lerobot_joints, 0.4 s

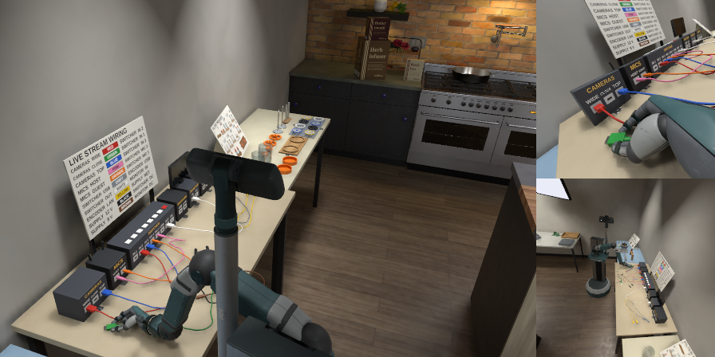R joints -93 62 98 -51 74, -13 694 862, -62 67 -42, 73 68 0, 7, tips 15 30 124, 17 59 126, 7 44 68. Torso joints 647. Base. Camera -678 -290 2043, 76 45 -48, 52 -85 3
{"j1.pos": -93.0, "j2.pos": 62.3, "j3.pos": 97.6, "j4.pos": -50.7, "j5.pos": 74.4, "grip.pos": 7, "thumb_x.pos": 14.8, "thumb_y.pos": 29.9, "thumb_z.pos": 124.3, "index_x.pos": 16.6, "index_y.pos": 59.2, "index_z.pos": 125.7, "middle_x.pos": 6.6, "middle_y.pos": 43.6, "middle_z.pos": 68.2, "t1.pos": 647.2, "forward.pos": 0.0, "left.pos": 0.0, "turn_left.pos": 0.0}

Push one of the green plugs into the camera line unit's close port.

{"j1.pos": -93.0, "j2.pos": 60.6, "j3.pos": 98.7, "j4.pos": -50.1, "j5.pos": 74.4, "grip.pos": 0, "thumb_x.pos": 17.9, "thumb_y.pos": 58.5, "thumb_z.pos": 113.5, "index_x.pos": 20.6, "index_y.pos": 31.6, "index_z.pos": 112.7, "middle_x.pos": 6.6, "middle_y.pos": 43.7, "middle_z.pos": 63.8, "t1.pos": 647.3, "forward.pos": 0.0, "left.pos": 0.0, "turn_left.pos": 0.0}
